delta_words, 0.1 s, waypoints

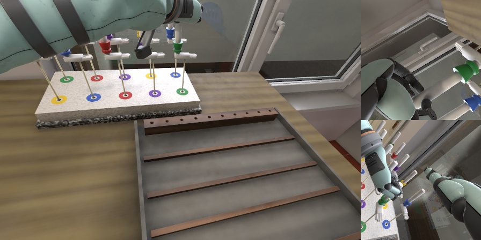R 132 33 425, -16 98 10, -84 -19 50, 25, tips 47 87 63, 22 121 81, 3 129 86. L 10 114 456, -19 33 93, -97 4 -22, 5, tips 15 -25 91, 15 -49 92, 5 -36 62. Base. Head -14 23. Camera 374, 7 71 70, 100 -10 0

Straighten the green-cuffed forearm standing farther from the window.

R right 0 cw 1 close 1t500500500i500500501m500500501 L right 0 close 5t501493496i502508495m500500498 B500500500 E496499
